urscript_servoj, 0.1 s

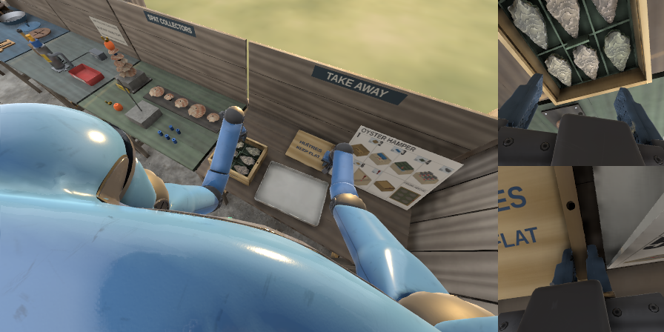R joints 0 34 43 -2 -63 9, 672 -220 36, 24 -3 -97, -14 -99 0, 18. L joints 4 12 106 -9 -110 -138, 519 280 191, 13 15 -98, -77 64 0, 94. Torso joints 772. Base. Camera 89 24 878, 43 17 -89, 38 -93 0
servoj([-0.0047, 0.6019, 0.7498, -0.0367, -1.1057, 0.1598]) # right
rq_move(207) # right
servoj([0.0732, 0.2152, 1.8565, -0.1535, -1.9217, -2.4012]) # left
rq_move(0) # left
set_torso([0.772])
set_base([0.000, 0.000, 0.0000])

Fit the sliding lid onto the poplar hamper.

rq_move(254) # right
set_base([0.000, 0.000, 0.0005])
